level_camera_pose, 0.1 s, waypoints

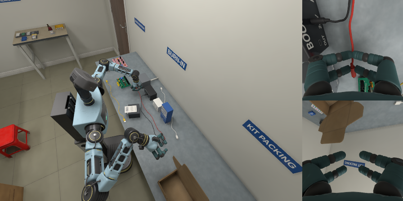R 97 753 262, 81 58 -9, 1 14 99, 25, tips 19 -20 109, 19 20 109, -19 20 109, -19 -20 109. L -132 1079 1013, 1 100 2, -92 2 -40, 0, tips 19 5 108, 19 -7 108, -19 -11 108, -19 11 108. Base. Camera 1146, 2 78 63, 100 -2 0
R524688315581558491501514599025t500500500i500500500m500500500r500500500 L467770503501600502408502460000t500500500i500500500m500500500r500500500 B500500500

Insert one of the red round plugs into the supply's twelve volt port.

R524688315582557491501514599026t500500499 L457766516511598514401509513000t500493496i500510493m500509494r500491494 B500499500
